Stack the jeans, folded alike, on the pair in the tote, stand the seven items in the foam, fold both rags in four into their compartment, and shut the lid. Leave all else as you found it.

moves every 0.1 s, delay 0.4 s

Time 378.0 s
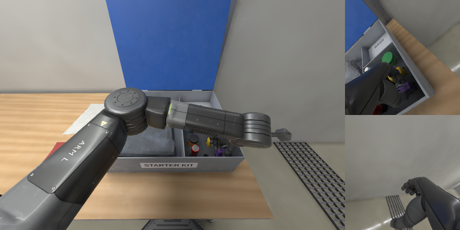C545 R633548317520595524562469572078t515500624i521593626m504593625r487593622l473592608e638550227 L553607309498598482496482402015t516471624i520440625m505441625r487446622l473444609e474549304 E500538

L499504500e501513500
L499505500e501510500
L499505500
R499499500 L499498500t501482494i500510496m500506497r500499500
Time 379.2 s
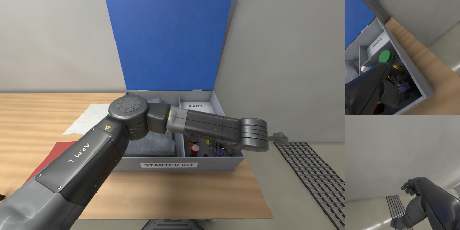C545 R633548317520595524562469572078t515500624i521593626m504593625r487593622l473592608e638550227 L553610309499598483496482402015t516470624i520440625m505441625r487445622l473444609e474554304 E500538

L499498498t500501500i500499500m500499500r500498500l500498500
Lt500501499i500498499m500498499r500497500l500497500
Lt500502500i500497500m500498500r500497500l500497500
Lt500504500i500495500m500493500r500493500l500493500
Lt500502500i500495500m500492500r500490500l500492500
Lm499492500r500491500l500491500
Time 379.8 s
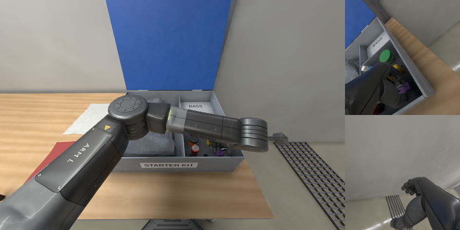C545 R633548317520595524562469572078t515500624i521593626m504593625r487593622l473592608e639550227 L553610308499598482497482402020t516473625i520438626m505439626r487444622l473442609e474554304 E500538

Lt500499500m499493500l500494500
Lm499493501
Li501500500
hold
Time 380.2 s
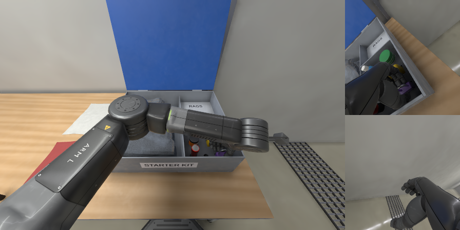C545 R633548317520595524562469572078t515500624i521593626m504593625r487593622l473592608e639550227 L553609308499598482496482402027t515476624i520433625m505435624r487435622l473435609e474554304 E500538

L498497502
L498491502m500496501
L498482502t500503500i500496500m500493501r500496500l500496500
L499472501m500495501
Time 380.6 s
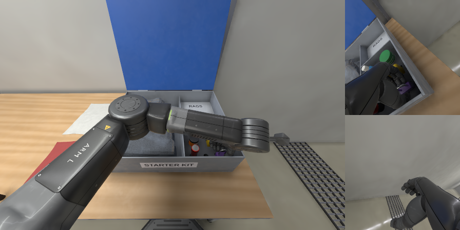C544 R633548317520595524562469572078t515500624i521593626m504593625r487593622l473592608e639550227 L553609308499599483496483402028t515475624i521432625m504432624r487432622l473430609e474554304 E500538

L494465500502501499500m500499500e495473500
L484461501505502499500m500503499e486462501
L473465503506502499500t500505500i500496500m500500499r500496500l500496500e475464503
L466475504505501499500e470470503
